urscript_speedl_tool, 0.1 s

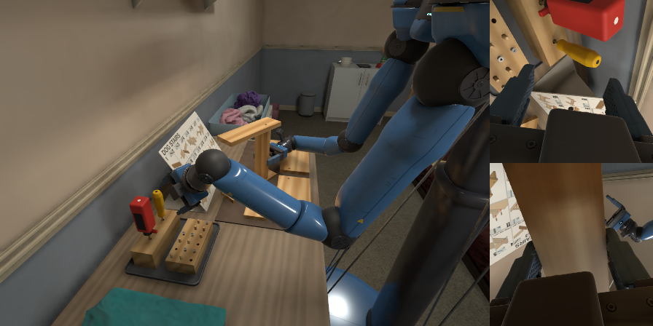R 79 565 967, -72 2 -69, 69 0 -72, 72. L -198 440 543, -58 70 41, -53 -71 47, 80. Base. Camera 681, 0 52 85, 100 0 0

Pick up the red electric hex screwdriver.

speedl(in_tool([0.000, 0.000, 0.000, 0.00, 0.00, 0.00]), a=5) # right
rq_move(88) # right
speedl(in_tool([0.020, 0.000, 0.039, 0.02, 0.23, 0.70]), a=5) # left
rq_move(38) # left
set_base([0.000, 0.000, 0.00])
